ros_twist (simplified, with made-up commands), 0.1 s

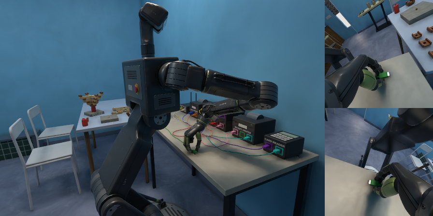R 182 -123 16, -5 -12 -99, -93 37 0, 14, tips 15 31 125, 24 60 125, 6 59 125, -10 40 66, -22 39 60. L 303 559 16, -2 15 -99, 100 7 -1, 14, tips 15 -30 124, 24 -60 125, 6 -58 125, -10 -40 66, -21 -39 60. Base. Camera -351 -751 444, 48 84 -24, 86 -51 -5

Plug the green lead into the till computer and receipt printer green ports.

right_twist: {linear: {x: 0.000, y: 0.000, z: 0.000}, angular: {x: 0.00, y: 0.00, z: 0.00}}
right_gripper: {position: 0.000}
right_thumb: {thumb_x: 0.005, thumb_y: 0.077, thumb_z: -0.024}
right_index: {index_x: -0.005, index_y: -0.030, index_z: -0.010}
right_middle: {middle_x: 0.001, middle_y: -0.013, middle_z: -0.023}
right_ring: {ring_x: 0.000, ring_y: 0.000, ring_z: 0.000}
right_little: {little_x: 0.004, little_y: 0.005, little_z: -0.010}
left_twist: {linear: {x: 0.000, y: 0.000, z: 0.000}, angular: {x: 0.00, y: 0.00, z: 0.00}}
left_gripper: {position: 0.011}
left_thumb: {thumb_x: 0.000, thumb_y: 0.000, thumb_z: 0.000}
left_index: {index_x: 0.000, index_y: 0.000, index_z: 0.000}
left_middle: {middle_x: -0.004, middle_y: -0.012, middle_z: 0.000}
left_ring: {ring_x: 0.000, ring_y: 0.000, ring_z: 0.000}
left_little: {little_x: 0.000, little_y: 0.000, little_z: 0.000}
cmd_vel: {linear: {x: 0.000, y: 0.000}, angular: {z: 0.00}}
